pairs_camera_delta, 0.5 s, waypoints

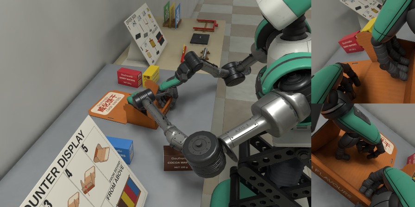R 54 7 1183, 7 87 49, -96 -8 28, 21, tips 16 36 123, 20 72 125, 4 72 124, -12 69 122, -25 71 109. L -53 31 1179, 4 65 76, 32 71 -62, 29, tips 15 -17 107, 16 -77 108, 6 -44 74, -10 -41 66, -21 -39 60. Base. Camera 683, -1 -83 -55

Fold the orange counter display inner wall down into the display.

R: position x=-1 y=+6 z=+6 rotation rx=-1.0 ry=+1.3 rz=-1.8 grip=-1 thumb thumb_x=+0 thumb_y=+1 thumb_z=-1 index index_x=+1 index_y=-2 index_z=+0 middle middle_x=+0 middle_y=+1 middle_z=+1 ring ring_x=+0 ring_y=+0 ring_z=+0 little little_x=-2 little_y=+0 little_z=+0 | L: position x=+0 y=+14 z=+10 rotation rx=+0.6 ry=+0.4 rz=-0.2 grip=+5 thumb thumb_x=+1 thumb_y=+6 thumb_z=+0 index index_x=+0 index_y=+0 index_z=+0 middle middle_x=+0 middle_y=+0 middle_z=+0 little little_x=+0 little_y=+0 little_z=+0 | base forward=+0 left=+0 turn_left=+0.0
